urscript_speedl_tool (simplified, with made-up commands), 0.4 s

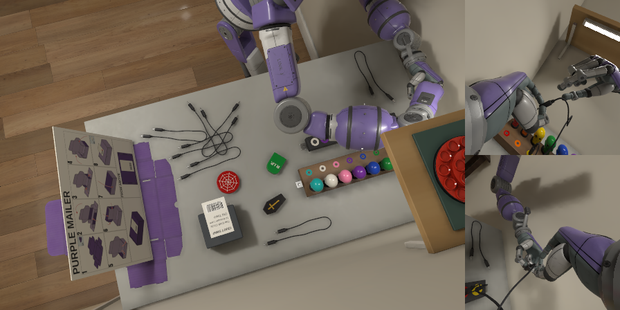R 563 924 388, 51 84 19, 31 -38 87, 12, tips 15 27 124, 15 66 125, 6 44 74, -10 40 66. L 583 981 396, -38 21 -90, -84 32 43, 0, tips 17 -35 107, 19 -55 108, 7 -45 63, -10 -44 56. Base. Camera 1181, 1 97 23, 100 -1 0

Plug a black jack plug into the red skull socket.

right: speedl(in_tool([0.010, -0.008, 0.074, 0.00, 0.02, 0.33]), a=5)
right: rq_move(223)
right: set_thumb([0.000, 0.000, 0.000])
right: set_index([0.000, 0.000, 0.000])
right: set_middle([0.000, 0.000, 0.000])
right: set_ring([0.000, 0.000, 0.000])
left: speedl(in_tool([0.000, 0.000, 0.000, 0.00, 0.00, 0.00]), a=5)
left: rq_move(255)
left: set_thumb([0.000, 0.000, 0.000])
left: set_index([0.000, 0.000, 0.000])
left: set_middle([0.000, 0.000, 0.000])
left: set_ring([0.000, 0.000, 0.000])
set_base([0.000, 0.000, 0.000])
